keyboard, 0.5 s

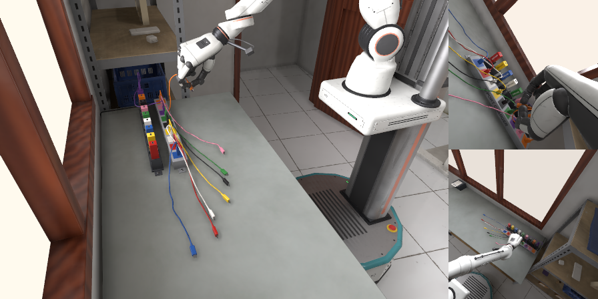R -128 478 999, -35 93 13, -76 -20 -62, 0, tips 24 54 154, 28 77 157, 9 64 89, -14 61 80, -31 59 72. Base. Camera 651, 0 61 80, 100 0 0

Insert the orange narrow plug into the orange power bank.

> a46 r6 w13 i5 e4 j8
